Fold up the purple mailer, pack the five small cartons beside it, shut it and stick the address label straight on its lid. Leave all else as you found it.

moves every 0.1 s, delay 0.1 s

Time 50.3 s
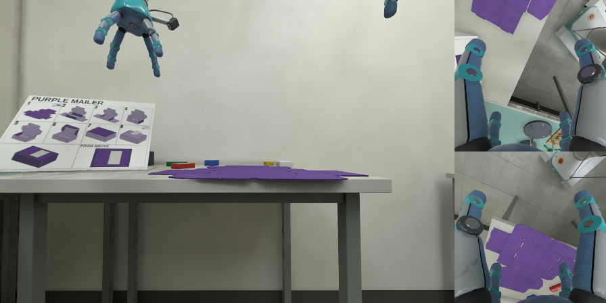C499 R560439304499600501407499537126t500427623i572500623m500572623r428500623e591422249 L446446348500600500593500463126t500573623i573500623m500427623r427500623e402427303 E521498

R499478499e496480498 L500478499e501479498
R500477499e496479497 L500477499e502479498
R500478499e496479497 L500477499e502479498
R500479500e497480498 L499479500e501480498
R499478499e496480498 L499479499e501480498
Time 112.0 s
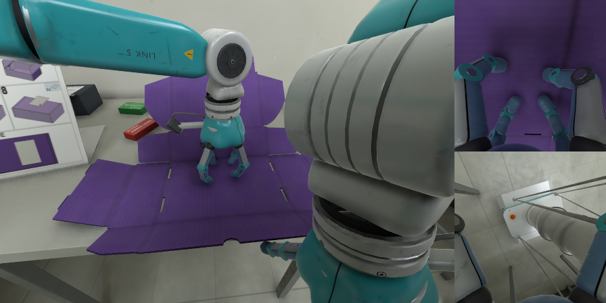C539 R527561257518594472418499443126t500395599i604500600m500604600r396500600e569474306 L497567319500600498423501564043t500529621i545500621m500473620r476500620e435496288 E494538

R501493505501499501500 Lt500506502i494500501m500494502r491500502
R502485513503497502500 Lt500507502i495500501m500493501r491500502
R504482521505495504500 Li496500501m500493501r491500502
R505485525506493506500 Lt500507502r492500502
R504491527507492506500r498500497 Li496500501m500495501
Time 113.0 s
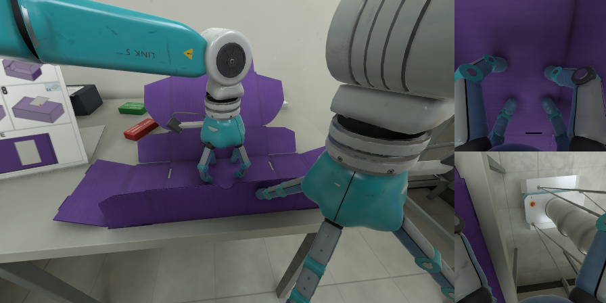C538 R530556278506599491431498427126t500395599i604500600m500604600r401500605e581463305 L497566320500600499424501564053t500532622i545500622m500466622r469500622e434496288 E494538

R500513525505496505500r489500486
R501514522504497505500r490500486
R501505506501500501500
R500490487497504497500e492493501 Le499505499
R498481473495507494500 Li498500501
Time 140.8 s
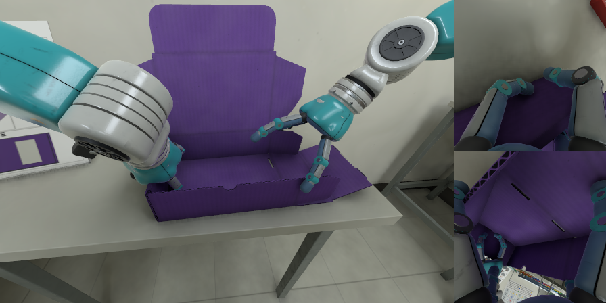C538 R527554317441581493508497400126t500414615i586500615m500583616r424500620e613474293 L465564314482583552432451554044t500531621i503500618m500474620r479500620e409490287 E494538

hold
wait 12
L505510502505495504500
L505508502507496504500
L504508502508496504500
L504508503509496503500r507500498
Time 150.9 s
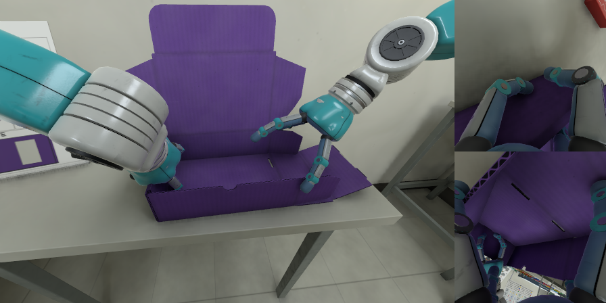C538 R527554317441581493508497400126t500414615i586500615m500583616r424500620e613474293 L466563315484581557432449553045t500531621i504500619m500473620r481500620e409490287 E494538

Lr506500498
hold
hold
hold
hold
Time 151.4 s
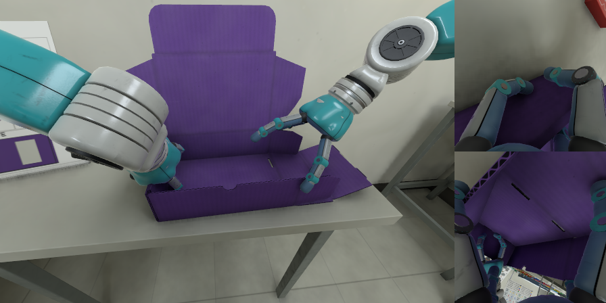C538 R527554317441581493508497400126t500414615i586500615m500583616r424500620e613474293 L466563315484581557432449553045t500531621i504500619m500473620r481500620e408490287 E494538

hold
hold
hold
hold
hold
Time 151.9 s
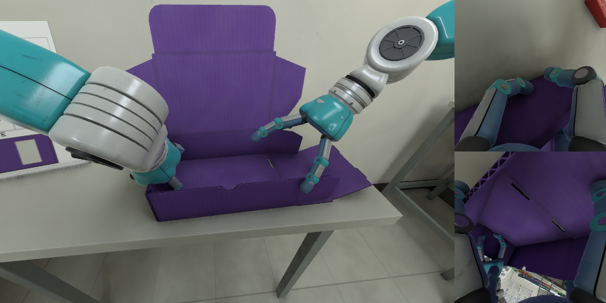C538 R527554317441581493508497400126t500414615i586500615m500583616r424500620e613474293 L466563315484581557432449553045t500531621i504500619m500473620r481500620e408490287 E494538

hold
hold
hold
hold
hold
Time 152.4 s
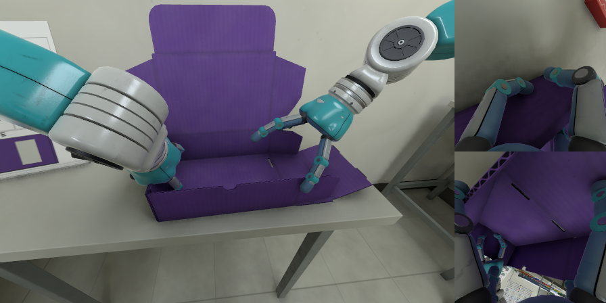C538 R527554317441581493508497400126t500414615i586500615m500583616r424500620e613474293 L466563315484581557432449553045t500531621i504500619m500473620r481500620e408490287 E494538

hold
hold
hold
hold
hold
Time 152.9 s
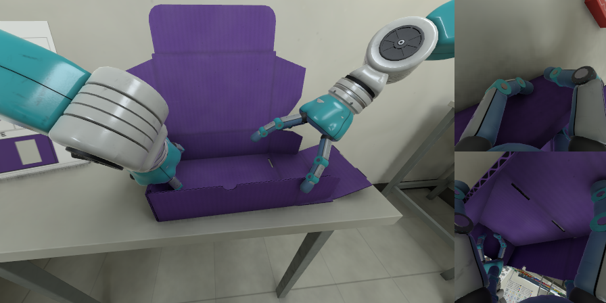C538 R527554317441581493508497400126t500414615i586500615m500583616r424500620e613474293 L466563315484581557432449553045t500531621i504500619m500473620r481500620e408490287 E494538

hold
hold
hold
hold
hold
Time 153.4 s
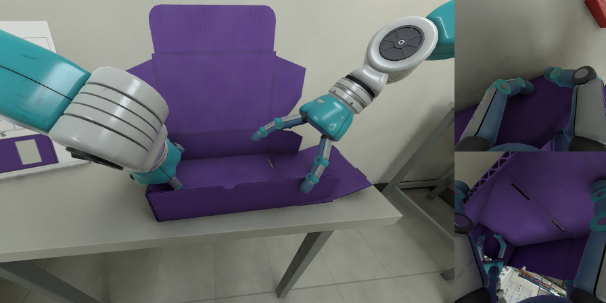C538 R527554317441581493508497400126t500414615i586500615m500583616r424500620e613474293 L466563315484581557432449553045t500531621i504500619m500473620r481500620e408490287 E494538

hold
hold
hold
hold
L503513502506495503500
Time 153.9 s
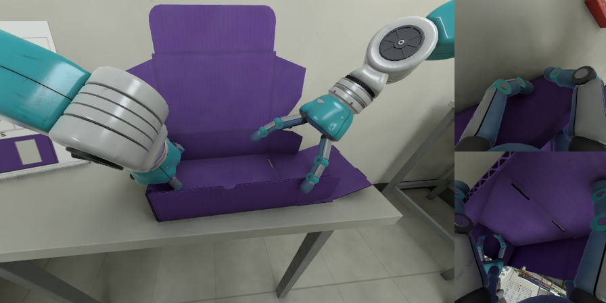C538 R527554317441581493508497400126t500414615i586500615m500583616r424500620e613474293 L466563315484581557432449553045t500531621i504500619m500473620r481500620e408490287 E494538

L504512502506495502500t500500501i501500500m500499501r502500499
L504511501505495501500t500501501i515500503m500497502r494500501
L505509501503495500500t500502502i526500504m500495503r488500503
L505508501502495499500i526500504r487500503
L505506501502495498500i517500502m500495502r490500502
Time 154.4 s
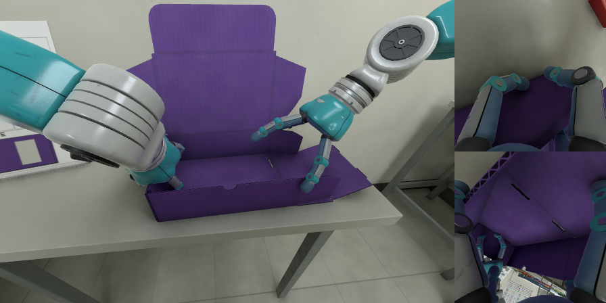C538 R527554317441581493508497400126t500414615i586500615m500583616r424500620e613474293 L466563314486582556430452553047t500532622i516500621m500472622r476500621e407490287 E494538

L505504501502495498500m500493502r495500500
L505503501501496498500m500492502r499500500
L505502501m500492502
Lm500491502
Lm500491502
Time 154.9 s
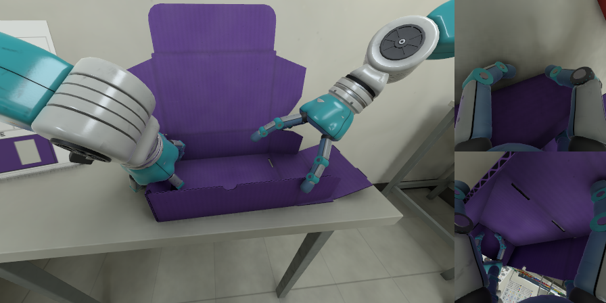C538 R527554317441581493508497400126t500414615i586500615m500583616r424500620e613473293 L466563314491583554425458552049t500533623i533500623m500471622r467500623e405491285 E494538

Lm500491502
L504503500t500496500i495500500m500495502r504500500
L503502500501499500500t500495500i494500500m500498501r505500500
L502501500502500499500t500495500i494500500m500499501r505500500
L501500501503500500500t500495500i494500500r505500500
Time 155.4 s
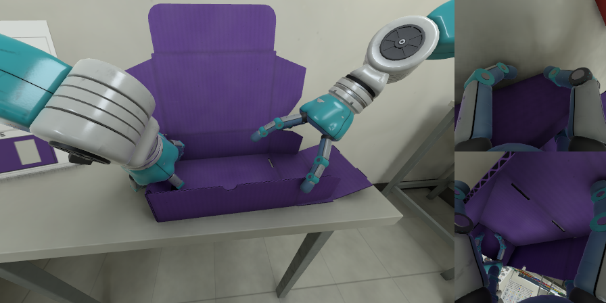C538 R527554317441581493508497400126t500415615i586500615m500583616r424500620e613473292 L466563314491583555425458551047t500530623i530500624m500470623r470500623e404491285 E494538

L499499501503500500500t500495500i494500500m500499500r505500500e501498501
L498500500502500499500t500495500i494500500r505500500
L498500500501501499500t500495500i494500500r505500500
Lt500495500i494500500r501500500
Lt500495500i494500500
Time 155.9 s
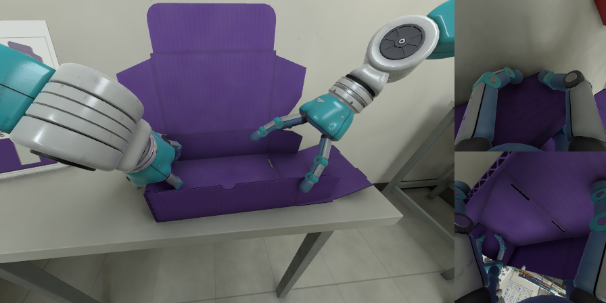C539 R527554316441581493508497400126t500415615i585500616m500582617r424500620e612473292 L466562314495581558425458552041t500522623i521500624m500468623r475500624e402490285 E494538

L500500500500500500500t500495500i494500499r500500499
Lt500495500i494500499
Ri492500504 Lt500495500i494500500
Lt500495500i495500500
Lt500495500i495500500
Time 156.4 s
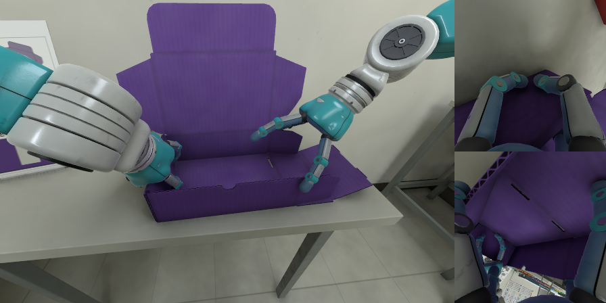C539 R527554316441581493508497400126t500415615i585500616m500582617r424500620e612473292 L466563314495581558425458552033t500515623i513500623m500468623r475500623e402490285 E494538

Lt500495500i494500500
Lt500495500i494500500
Lt500496498i493500496m500507498r507500498
Lt500489492i482500487m500520493r519500492
L501500501t500485489i476500481m500527489r526500487
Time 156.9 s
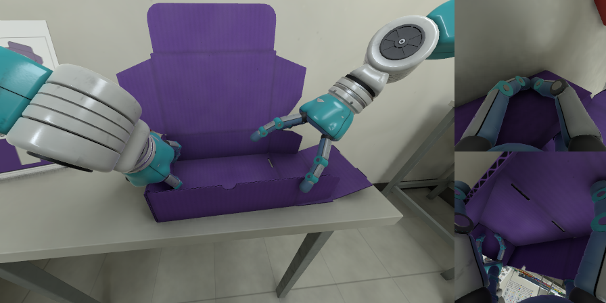C539 R527554316441581493508497400126t500415615i585500615m500582617r424500620e612473292 L466563314495581558425458552025t500509623i508500624m500471622r476500623e402490285 E494538

Lm500519492r522500489
Lt500485489i475500480r520500489
Lt500483488i473500477m500515493r522500487
Lt500481486i470501473m500518491r525501484
Li470501473r525501484
Li471501474r525501484
L502500500t500485489i474502479m501514494r521502488
L502502500t500487491i476502482m501511496r518502490
L502504500t500488492i478502483m501508497r516503491
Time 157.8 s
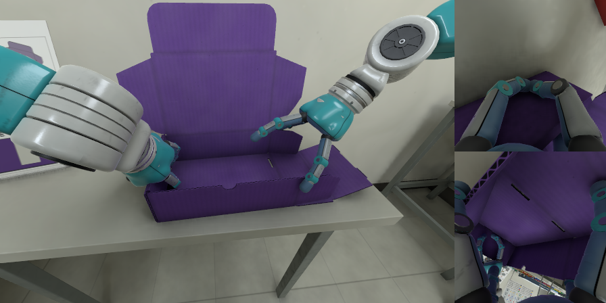C539 R527554316441581493508497400126t500415615i585500615m500582617r424500620e613473292 L466563314495581558425458552012t500506621i506500622m500481620r483500621e402490285 E494538

L502506500i479503484m501507497r515503492
L502507500t500489493i480503485m502506498r514504493
L502509500t500490493i481504486m502505498r513504493
L502510500t500490494i482500488m500510496r514500493
Li483500488m500509496r513500493
L502511500t500490494
Li483500489r513500494
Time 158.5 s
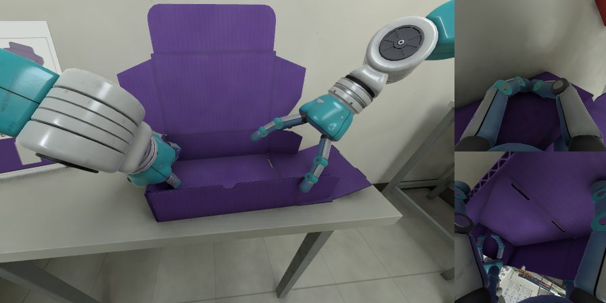C538 R527554317441581493508497400126t500415615i585500615m500582617r424500620e613474293 L466564315494581558425458551013t500507621i506500621m500481619r483500620e402491285 E494538

Lm500508497
Lr512500494
hold
L502508499t500495497i491500495m500504498r506500497
L502504499t500501500i499500500m500501500r501500500
L502499499500500500500t500501500i501500500m500499500r499500500
L503495499499499501500t500502500i503500500m500497500r498500500
L504493499498498502500t500503500i503500499m500496500r497500500
L504492500498497502500t500509500i509500499m500493501r494500500
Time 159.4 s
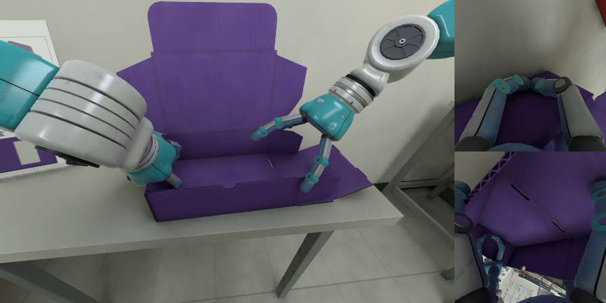C539 R527554316441581493508497400126t500415615i585500615m500582617r424500620e613473292 L466562314493582557425458551018t500510622i510500622m500478620r480500621e403490285 E494538

L503494500499497501500t500512500i513500500m500491502r492500501
Lt500511501i513500501m500490503r492500502
L500499501500499501500t500505501m500491503r497500502
Lt500500501i502500501m500493502r502500501
Lt500496501i497500501m500498501
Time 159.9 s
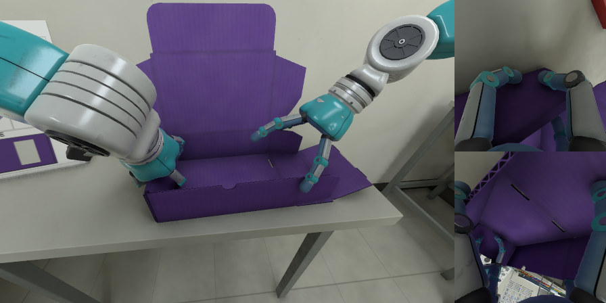C539 R527554316441581493508497400126t500415615i585500615m500582617r424500620e612473292 L467561314490583555424458550044t500523623i524500623m500466623r472500623e405490286 E494538

Lr505500500
Lt500495500i495500500m500501499r505500500
Lt500494499i494500499
Lt500495500i494500500r499500500
Lt500500499i495500500
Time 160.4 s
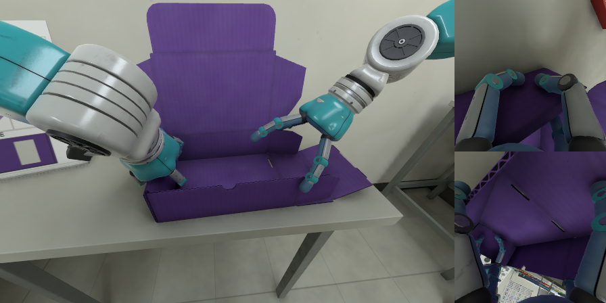C539 R527554316441581493508497400126t500415615i585500615m500582617r424500620e612473292 L467561314490583555424458549039t500517623i518500623m500465623r476500623e405490286 E494538

Lt500501500i495500500
hold
Lt500490496i487500493m500513497r514500495
Lt500481490i475500484m500527491r527500487
Lt500479487i472500479m500530487r530500483
Lt500483489i474500480m500522489r525500485
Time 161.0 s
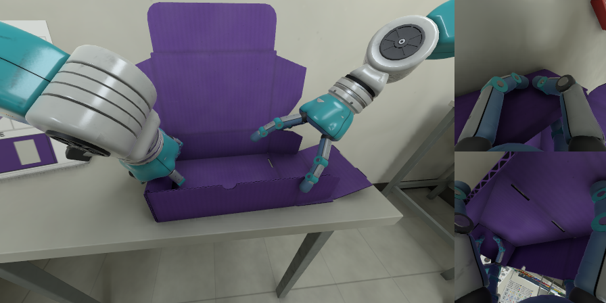C539 R527554316441581493508497400126t500415615i585500615m500582617r424500620e613473292 L466561314489583555424457549022t500511621i510500621m500476620r482500621e405490286 E494538

Li475500480m500514493r524500484
Lt500485490
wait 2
L503501499500500499500t500489493i480501486m501509496r520501488
L503503499t500491495i484501489m501506498r516501491
L504505500t500493496i486501492m501503499r513501493
L504508500t500494497i488501493m501501500r511501494e504502501
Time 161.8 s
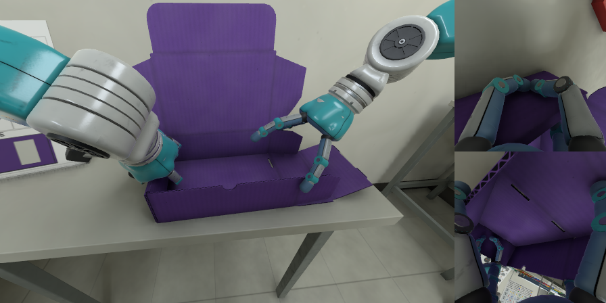C539 R527554316441581493508497400126t500415615i585500615m500582617r424500620e613473292 L466561314489583555424458549013t500509620i508500620m500483618r484500620e405490285 E494538

L504511499499501500500t500495497i490501494m501500500r510501495e506504501
L504513500499501502500i489500494
L504514500498500503500i490500495m500499501r509500496
L505514500498500504500i491500495r508500496
L505514500499499505500t500496498m500499501
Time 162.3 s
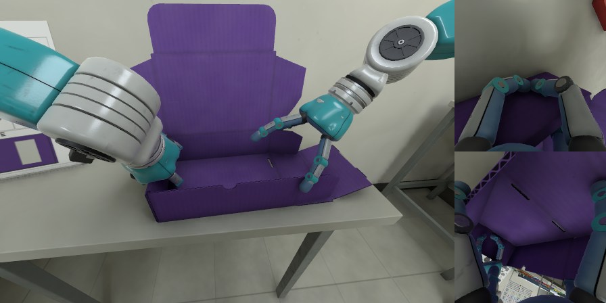C538 R527554317441581493508497400126t500415615i585500615m500582617r424500620e613474293 L466563315488583555425456550014t500509620i508500620m500481618r483500620e406490286 E494538

L505513500500499505500i492500496r508500497
L505514500501498506500
L506514500501497507500i493500497
L506514500501497507500
L506514500501497507500
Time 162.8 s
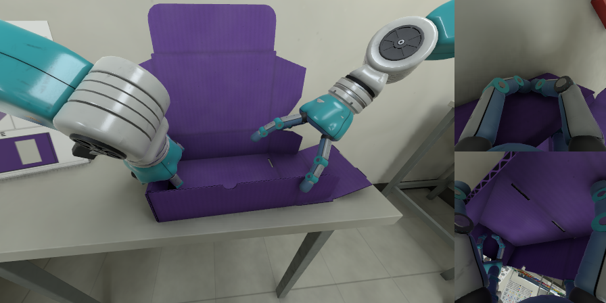C538 R527554317441581493508497400126t500415615i586500615m500582617r424500620e613474293 L466563314484583553430453553016t500509620i507500619m500479620r483500620e409489287 E494538

L506514500502496507500
hold
hold
Rt500503502i494500504m500496502 Lt500497499i495500498m500501500r505500498
Rt500501501i498500501m500499501 Lt500499499i498500499r502500499
Rt500499499i501500499m500501499r499500500 Lt500501500i501500500m500499500r499500500
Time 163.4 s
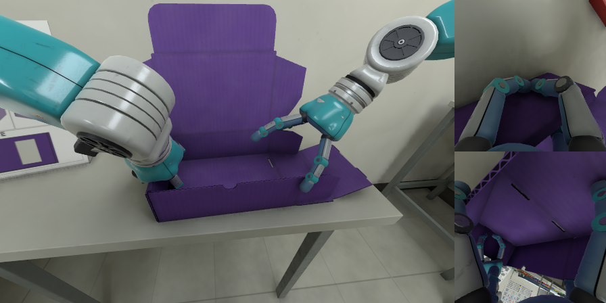C538 R527554317441581493508497400126t500415615i586500615m500582617r424500620e613474293 L466563314482583552432451555017t500509620i507500620m500478620r484500620e410489288 E494538

Rt500498498i502500498m500502498r498500500 Lt500502500i502500500m500498500r498500500
Rt500497498i503500498m500503498r496500499 Lt500503500i503500500m500497500r497500500
Rm500503498 Lt500504500i504500500m500496500r496500500
Rt500499499i502500499 Lm500496500
Rm500500499
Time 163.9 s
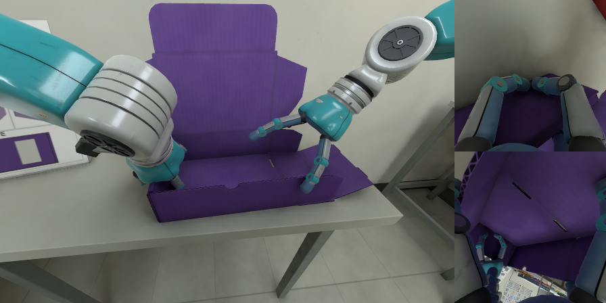C538 R526554317441581493509497400126t500410612i589500612m500585615r420500619e613474293 L467563314482584551432452555024t500513620i510500620m500475620r480500620e410489288 E494538

Ri502500499m500499501 L504512502505495505500m500498500r501500500
Rm500499501 Lm500498501r504500500
Ri503500499
hold
hold
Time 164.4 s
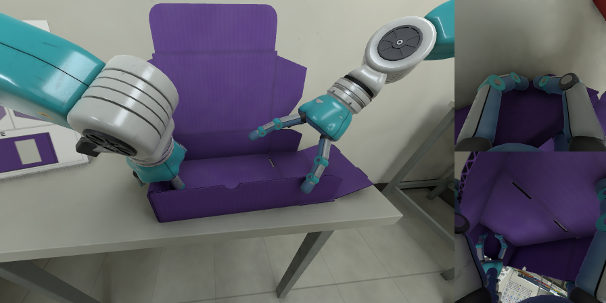C538 R526554317441581493509497400126t500411612i589500613m500585615r419500619e613474293 L467563314481584550432452555029t500515620i512500620m500473620r480500621e410489288 E494538

Ri503500498 L505509502505495500500t500509502i510500502m500492502r497500501
L505505501506495496500t500510502i512500503m500489503r494500502
Ri504500497 L503501501506495494500t500509502i512500503m500487503r493500502
L502498501506495494500t500505501m500487503r493500502
L502494501505496496500m500487503r495500501
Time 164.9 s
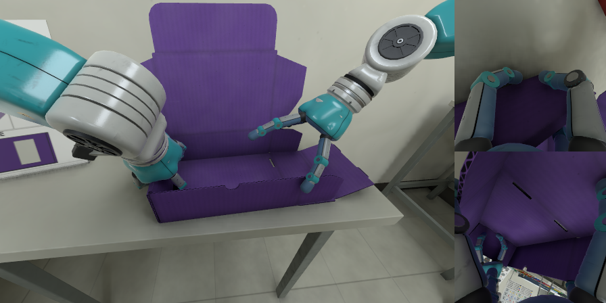C539 R526554316442581493508497400126t500410611i589500613m500585615r419500619e612473293 L467563314489585552426458552044t500524623i523500623m500467622r475500623e407490286 E494538

Ri504500497 L502492501i502500500m500489502r499500500
L501494500t500501500
L500497500501499500500i501500500m500498500r502500499
Lm500501499
Ri505500497 Lm500503499r502500499
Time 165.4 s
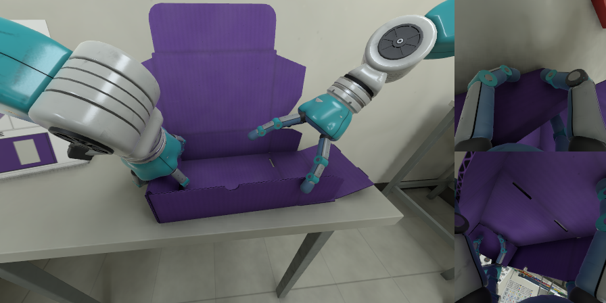C539 R526554316441581492509497400126t500410611i589500612m500585615r419500619e612473293 L468560314490583555423458549058t500526623i526500623m500455624r472500623e406490286 E494538

L500500500m500505499
Rt500501501 Lm500506499r503500499
Lm500506499r503500500
Ri505500496 Lm500506499
Lm500506500
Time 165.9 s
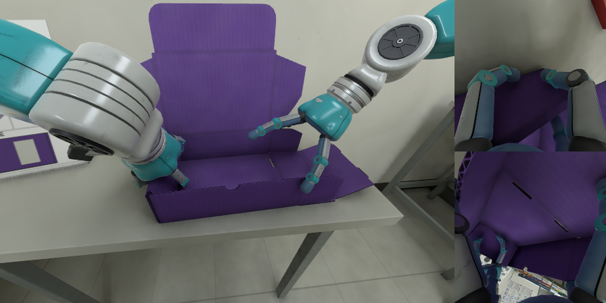C539 R526554316441581492508497400126t500410611i589500612m500586615r419500619e612473293 L468560314490583555423458549053t500527623i526500623m500460623r473500623e406490286 E494538

Rm500499500 Lm500505500
Lm500504500
hold
Rt500502501 L500499500500500501500t500496500i495500500m500501500
Ri506500496 L501499500499500503500m500499500r501500500
